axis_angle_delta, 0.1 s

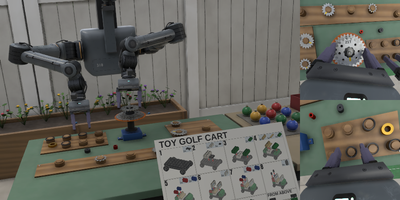R 523 -210 57, 48 0 -88, 0 -100 0, 59. L 592 14 153, 46 -12 -88, -26 -97 0, 84. Base. Camera 1991 -169 581, -94 19 -28, 21 97 -6

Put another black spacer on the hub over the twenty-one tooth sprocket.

right position: -0.1 0.0 -0.9
left position: 0.0 0.0 -0.1; rotation: -0.04 -0.10 -0.99 0.4; gripper: 7.4
base: 0.0 0.0 0.0
